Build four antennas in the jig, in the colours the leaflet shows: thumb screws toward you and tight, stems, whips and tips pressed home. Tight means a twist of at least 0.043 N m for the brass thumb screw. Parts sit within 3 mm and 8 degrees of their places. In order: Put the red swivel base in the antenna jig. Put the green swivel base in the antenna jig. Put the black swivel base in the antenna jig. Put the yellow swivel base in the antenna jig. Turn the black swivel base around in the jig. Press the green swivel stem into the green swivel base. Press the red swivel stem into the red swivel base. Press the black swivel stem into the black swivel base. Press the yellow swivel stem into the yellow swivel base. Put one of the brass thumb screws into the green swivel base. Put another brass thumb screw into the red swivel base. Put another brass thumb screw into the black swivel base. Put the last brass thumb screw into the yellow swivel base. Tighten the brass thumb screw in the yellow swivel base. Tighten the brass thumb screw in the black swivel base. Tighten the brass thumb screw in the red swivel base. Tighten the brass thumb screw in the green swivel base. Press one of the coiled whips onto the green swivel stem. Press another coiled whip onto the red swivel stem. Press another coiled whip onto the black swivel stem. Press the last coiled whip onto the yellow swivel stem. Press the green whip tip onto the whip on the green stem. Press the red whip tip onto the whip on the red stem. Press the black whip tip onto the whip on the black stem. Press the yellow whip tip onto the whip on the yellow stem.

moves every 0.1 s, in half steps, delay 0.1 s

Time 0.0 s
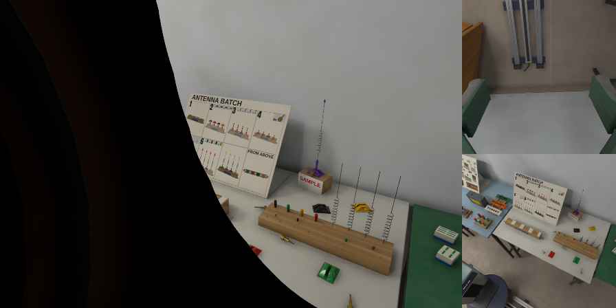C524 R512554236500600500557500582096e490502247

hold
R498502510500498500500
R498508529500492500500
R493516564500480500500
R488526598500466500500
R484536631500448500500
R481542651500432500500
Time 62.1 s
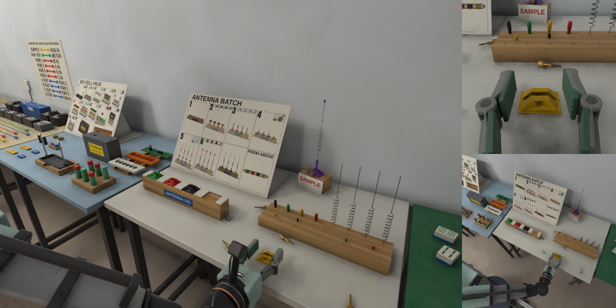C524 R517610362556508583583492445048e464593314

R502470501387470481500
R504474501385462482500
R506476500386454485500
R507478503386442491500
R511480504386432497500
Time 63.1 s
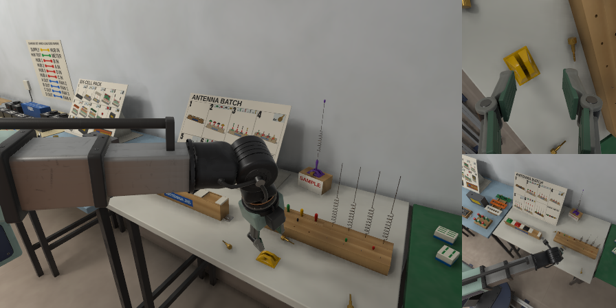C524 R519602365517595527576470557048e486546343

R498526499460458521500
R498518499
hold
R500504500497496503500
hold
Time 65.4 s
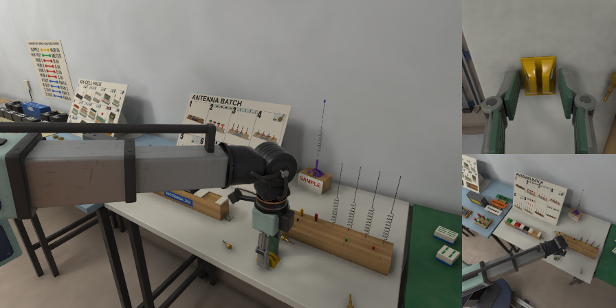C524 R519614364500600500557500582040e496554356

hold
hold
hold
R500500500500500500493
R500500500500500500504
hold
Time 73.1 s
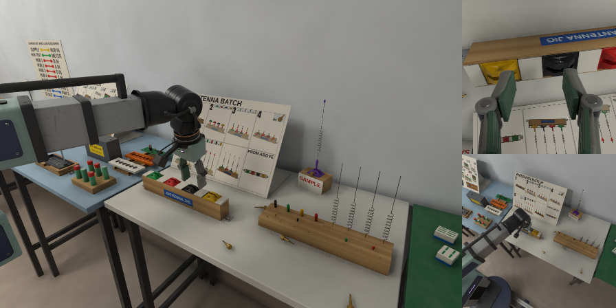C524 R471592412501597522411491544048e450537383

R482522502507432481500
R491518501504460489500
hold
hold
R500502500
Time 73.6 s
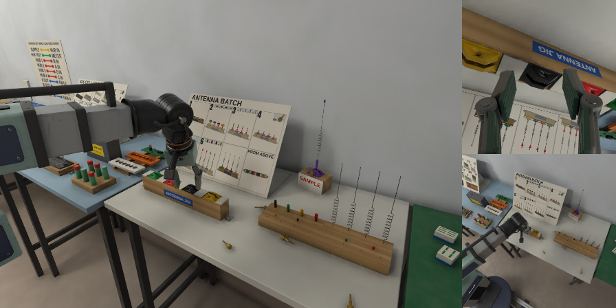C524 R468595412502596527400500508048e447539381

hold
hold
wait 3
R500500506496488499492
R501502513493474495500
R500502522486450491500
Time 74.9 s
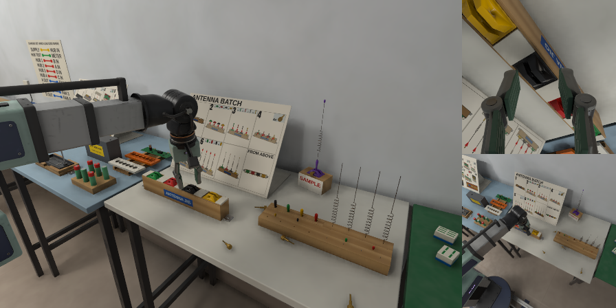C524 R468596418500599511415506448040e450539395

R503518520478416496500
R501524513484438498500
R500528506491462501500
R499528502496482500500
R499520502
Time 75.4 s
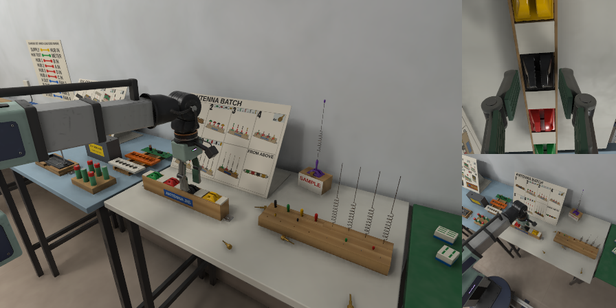C524 R469600421500600500443500418040e451542403

R500512500500498500483
hold
R500502500
hold
hold
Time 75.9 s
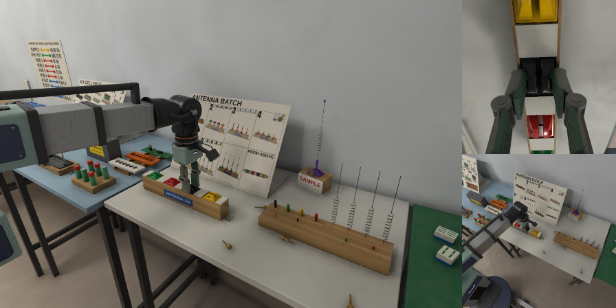C524 R469602421500600500444500417027e451543403

hold
R500502500500500500494
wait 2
R500484500
R500470500500504500500
R500464500500526500500
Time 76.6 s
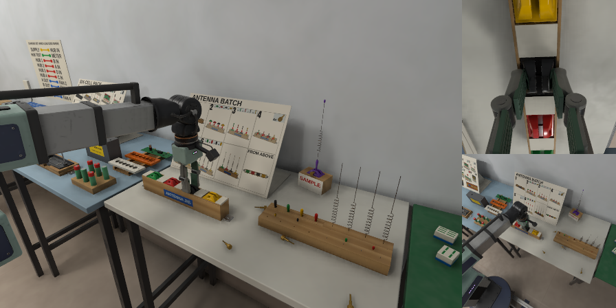C524 R469601421500600500444500417027e451542403

R498472499499554502500
R500482500499588504500
R500490500498610506500
R500494500496626505500
R500496500496632505500
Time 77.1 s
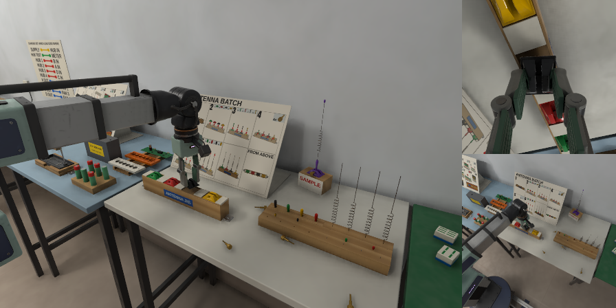C524 R469596421498600500413498450027e452539403

R500498500494634504500
R500498500494634504500
R502498501492636503500
R502498501492636503500
R502498501492636505500
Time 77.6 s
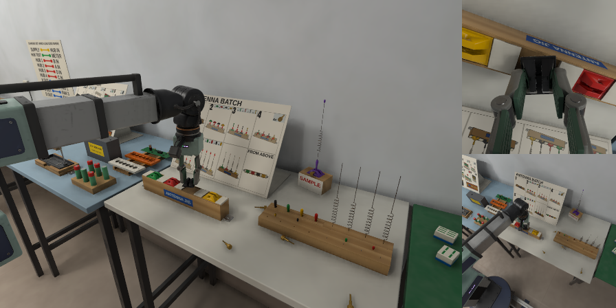C524 R469596421495600499404495528027e454538404

R503500499490636505500
R503500499490636505500
R503502499488636504500
R500502500488634504500
R500502500486634503500
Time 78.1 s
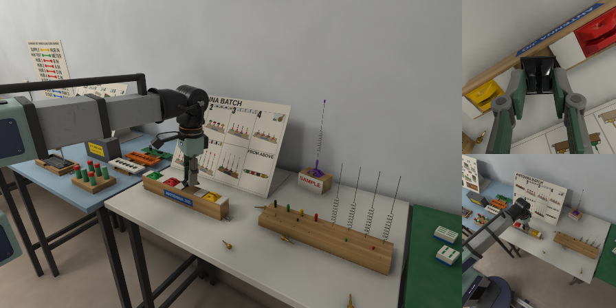C524 R469596421491600499463498593027e456538404

R500502500486630503500
R500504500486620503500
R500512500490592503500
R500516500493562502500
R500516500
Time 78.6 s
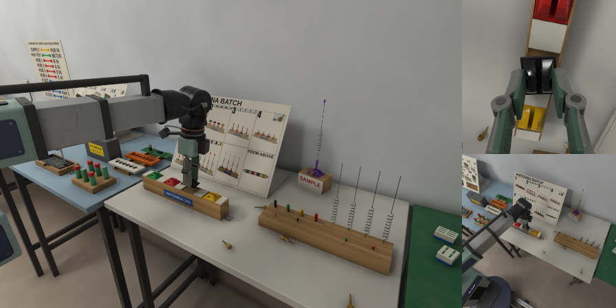C524 R469597421488599499547507588027e458540404

R500510500498516499500
R500504500
hold
hold
hold
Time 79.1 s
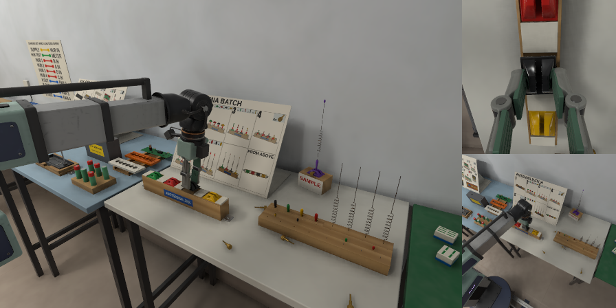C524 R469599421488599499556508583027e458541404

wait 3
R500502500
R500506500
R499510502
R500512500
R500510500
R503508499500502500500
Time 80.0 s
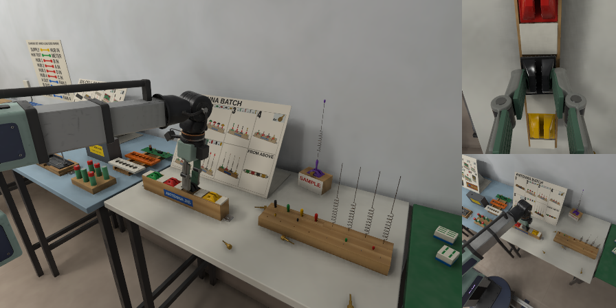C524 R469600421488599499556508583027e458542404

hold
R504502501
R502502501501500498500
R502502501500500494500
R498504499502500490500
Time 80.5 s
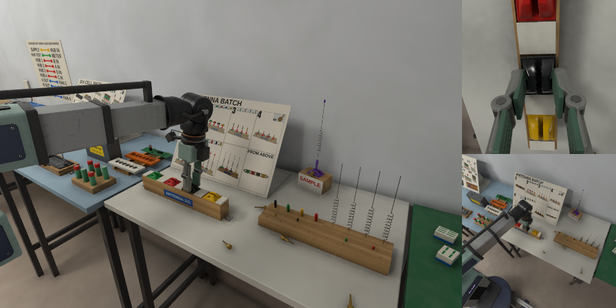C524 R470601421489599499556507582027e458543404

R496504500502500484500
R496506500503500482500
R496506500502500484500
hold
R498502499500500494500
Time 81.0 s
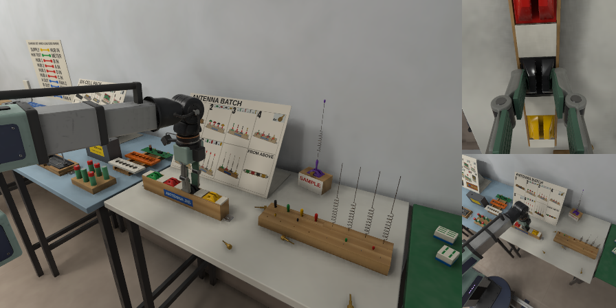C524 R469602421499600500557500582027e452543403

hold
hold
hold
R500502500500500500513
hold
hold
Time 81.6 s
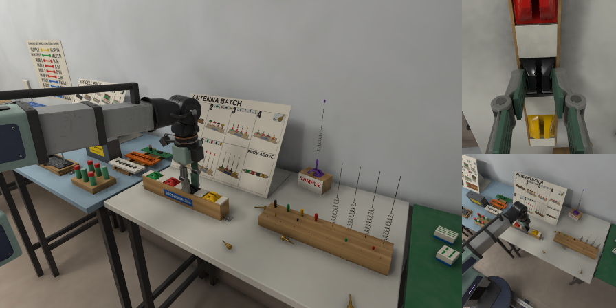C524 R469602421500600500557500582027e451543403

hold
hold
hold
R500482500500500500492
R503464499
R519438494498500499500
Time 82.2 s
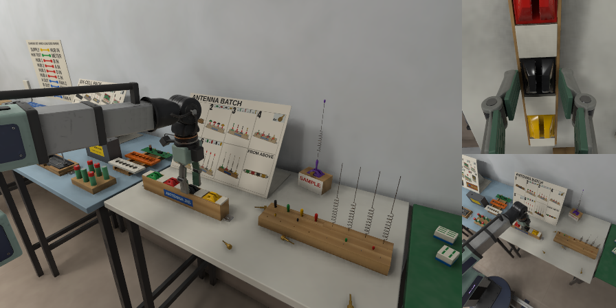C524 R469600421500600500557500582034e451542403

R544426487497500497500
R586426475496500494500
R623436463495500492500
R652454455493500489500
R665470449492500488500
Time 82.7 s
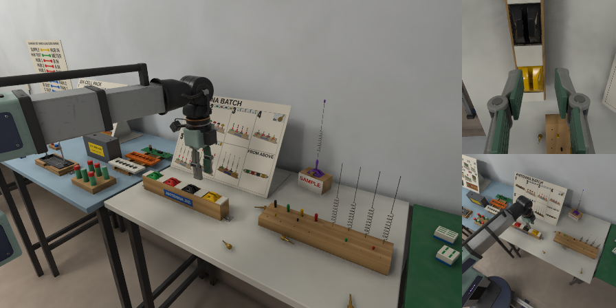C524 R485587416504600498557499582032e464531401

R672484448490500488500
R674496446490500486500
R674508448490500486500
R669520449490500486500
R657540453490500488500
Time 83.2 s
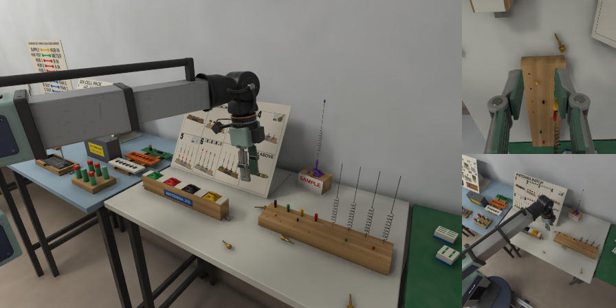C524 R518586406512599492557500582032e490531397

R636556458491500490500
R597564470
R557562481498500495500
R526542493
hold
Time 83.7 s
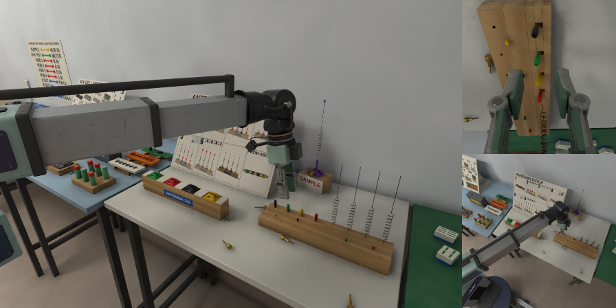C524 R536597401516598488557500582032e506540395

hold
hold
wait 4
R500512500500500500492
R499524502
R499534502
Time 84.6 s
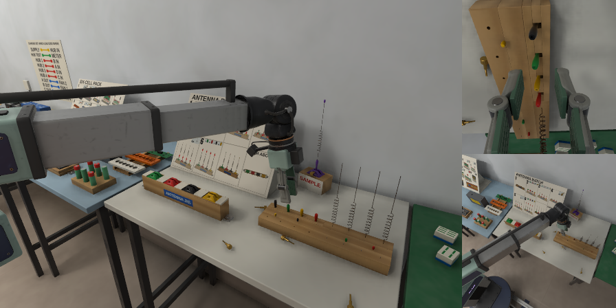C524 R537599401517598489557500582029e506542395

R499536502
R500534500
R500530500
R500522500
hold
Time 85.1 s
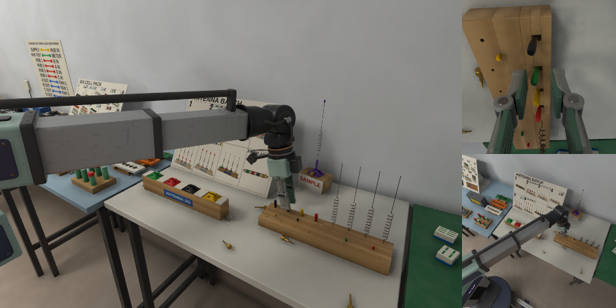C524 R537605401517598489557500583024e506548395

hold
hold
R500500500500500500476
hold
hold
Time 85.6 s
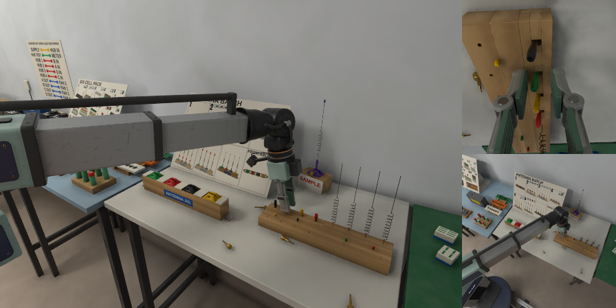C524 R537606401517598489557500582023e506548395

hold
hold
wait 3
R500484500
R500468500
R497446501500498500500
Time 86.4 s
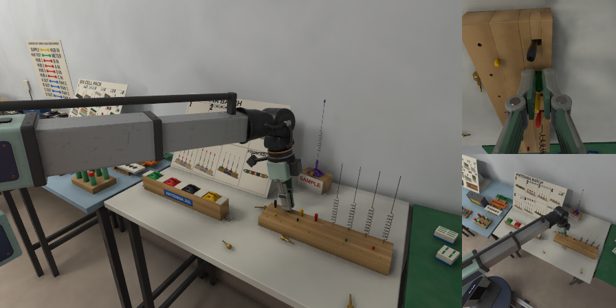C524 R537605401517598489557500582006e506547395

R490432505499494502500
R464424516499484504500
R433422530495474507500
R398428544494460511500
R372438556493450512500
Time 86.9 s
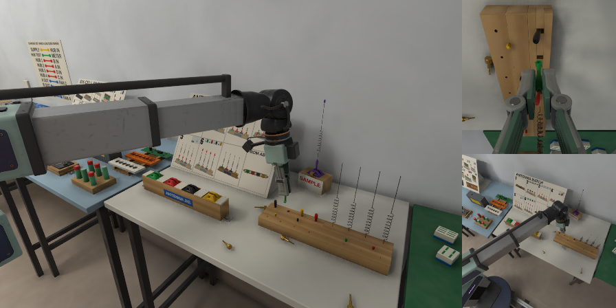C524 R531592403516598489549502587006e499535398

R356450563494440515500
R348460566494434517500
R344468567495428519500
R343474569495424519500
R343480569497420520500
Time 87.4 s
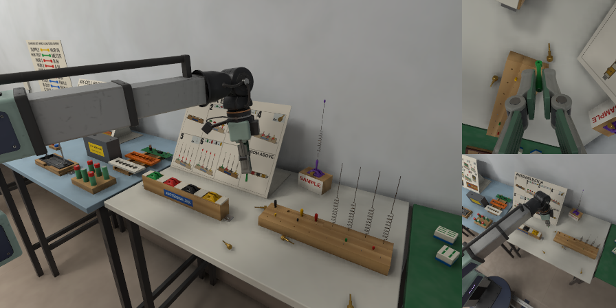C524 R503583416511599490509509599006e475527407

R343482569497420518500
R343484569499420519500
R341488568499420519500
R341492568500422517500
R341498568502426518500
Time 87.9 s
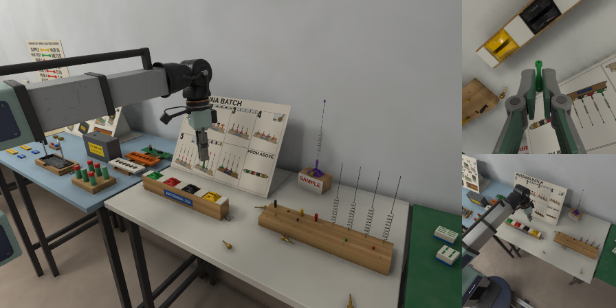C524 R476580428504600492461509592006e456525414

R343506569503432516500
R347518566503440514500
R367534557502450511500
R393548545503462510500
R431554529502474507500
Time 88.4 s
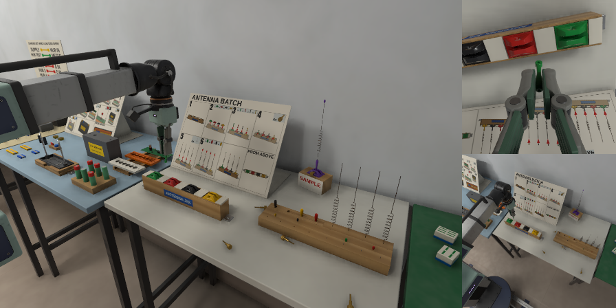C524 R446582440498600493425503566006e433526424

R464550516
R485534507
R497518503502498501500
hold
hold
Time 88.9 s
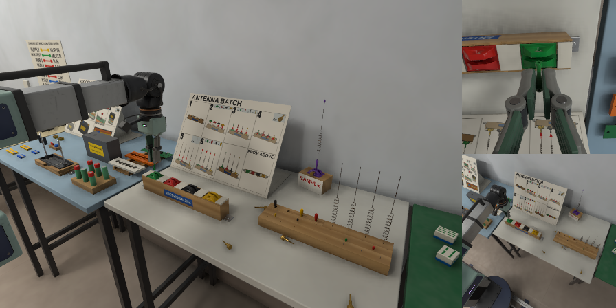C524 R437590444496600494417500557006e427533426

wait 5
R500502500
R498508499499500502500
R498512499
R500514500
R502512501
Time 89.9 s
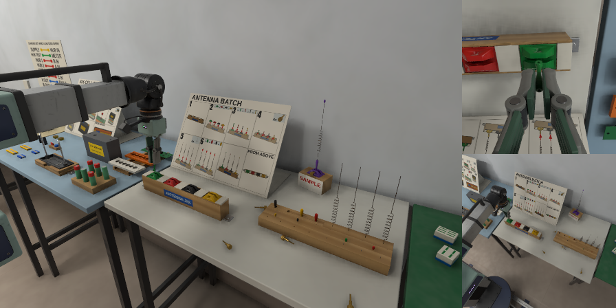C524 R437591444495600494417500556006e427534426

R503508503
R501504503503500497500
R501500498512500492500
R496498494520500486500
R493498489526500482500
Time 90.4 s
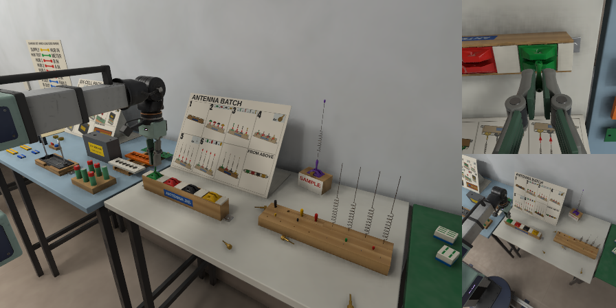C524 R438593444497600496417500556006e426535424

R493500489526500482500
R493504491526500482500
R493508491523500485500
R494510493518500487500
R496512494
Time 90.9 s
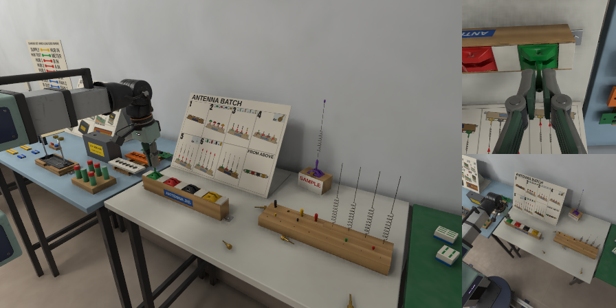C524 R436593443507599512417499556006e419536415

R499514497
R500514500
R500514500
R500518500
R500520500
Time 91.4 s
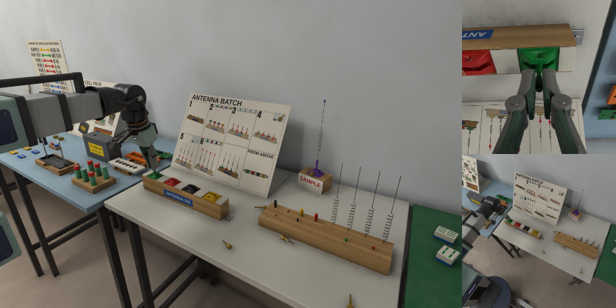C524 R436594442511598517417500556006e417538411

hold
R500516500
R500512500
R500508500
R500504500
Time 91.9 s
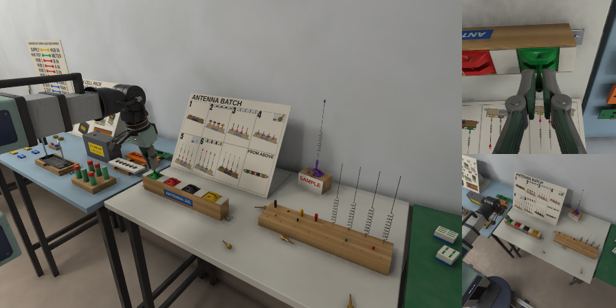C524 R436594442511598517417500556006e417538411

R500502500
hold
hold
R500502500500500500517
hold
hold
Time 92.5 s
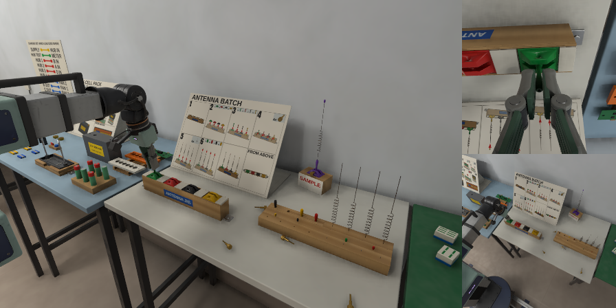C524 R436594442511598517417500556006e417538411

hold
hold
hold
R500482500
R501464498500500500508
R513444494500504500500
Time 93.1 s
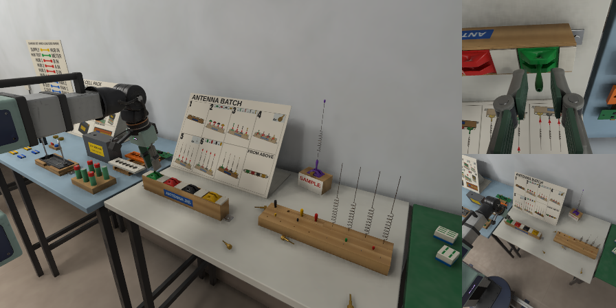C524 R436593442511598517417500556024e417536411

R531434486499512502500
R572436469499522504500
R608446451499534504500
R639462437496544505500
R657474429496552505500
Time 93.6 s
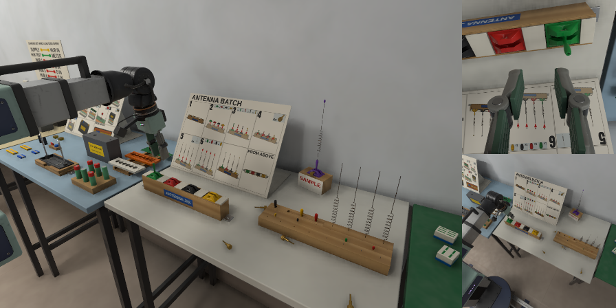C524 R447582437511598515425499566032e424528409

R665486426496560505500
R668496425497566503500
R668502423496570500500
R668506423496572500500
R668508423496574500500
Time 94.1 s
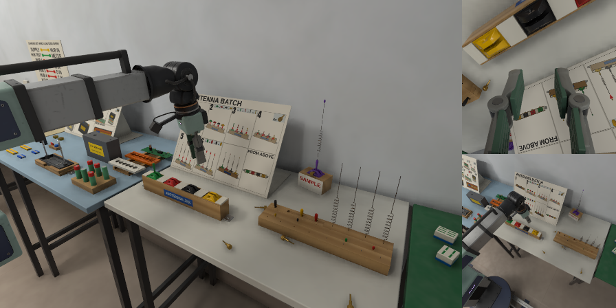C524 R482580422513599507462499592031e456525401

R668512425496576499500
R668514425497576497500
R668516425495574496500
R668518425496572494500
R666522424496570494500
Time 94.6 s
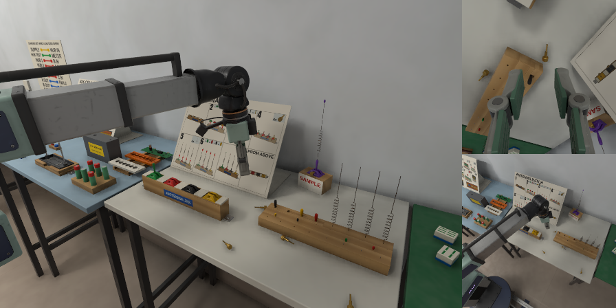C524 R514583407515599497511501599032e485528395

R666530424498566493500
R663536425498560493500
R653550430498552493500
R637558439498544493500
R599562454500532494500
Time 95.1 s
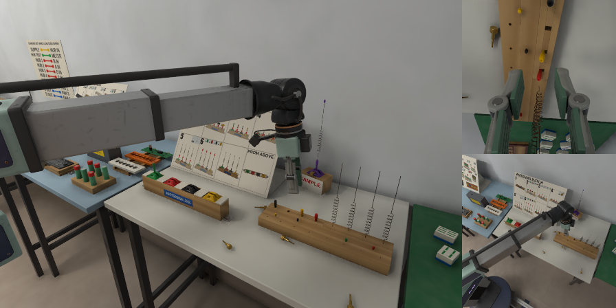C524 R542589395516598490546501589031e508532389

R562560472500522496500
R529542485
hold
hold
hold
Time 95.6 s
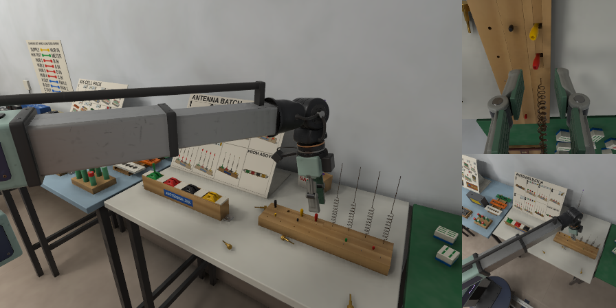C524 R552598390517598488557500582032e520541386

hold
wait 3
R500512500500500500492
R499522502
R499532502
R501534503
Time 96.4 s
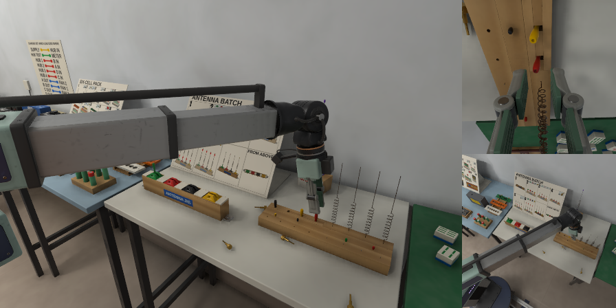C524 R552601390517598488557500582024e520544386

R500534500
R500532500
hold
R500512500
hold
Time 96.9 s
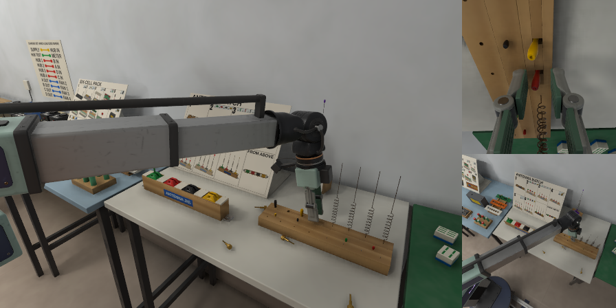C524 R552606390517598488557500582024e520548386

R500502500500498500476
R500500500
hold
hold
hold
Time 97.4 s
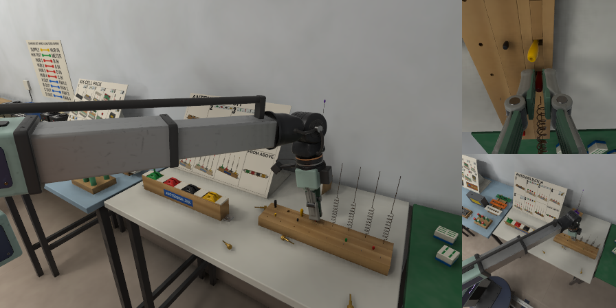C524 R552606390517598488556500583007e520549386

hold
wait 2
R500484500
R500468500
R497446501500498500500
R490434505499494502500
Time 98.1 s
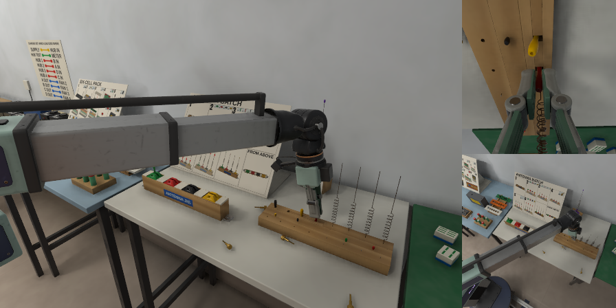C524 R552603390517598488556500583006e520547386

R464424516499484504500
R434420528497474507500
R398426544494462511500
R372438554493450512500
R356452563494440515500
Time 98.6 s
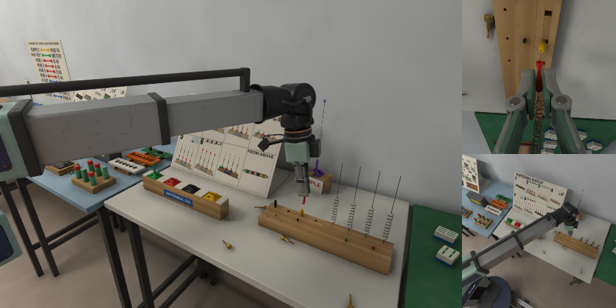C524 R542589394515598489543504590006e513535388

R349462565494434517500
R346468568495428518500
R343474569495424519500
R343478569497420520500
R344482567497420520500
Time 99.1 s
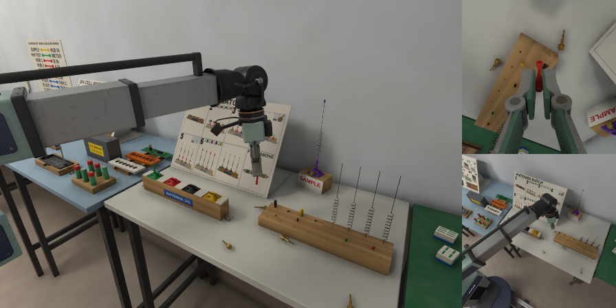C524 R513582407509599490498510600006e489527398

R343484569499420519500
R343488569499422519500
R343492569502424518500
R341498568503426516500
R343506569503432516500
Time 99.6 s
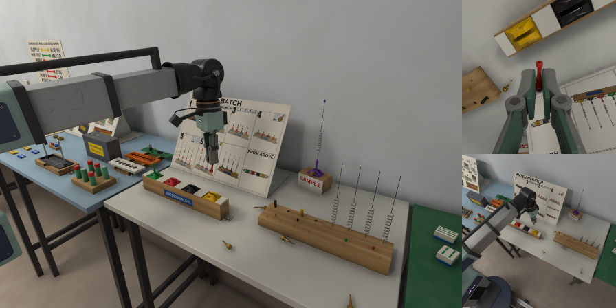C524 R483579421502600492447507585006e466524407

R347518566503438514500
R367534557502450511500
R395548546503462510500
R431552529502474505500
R464550516
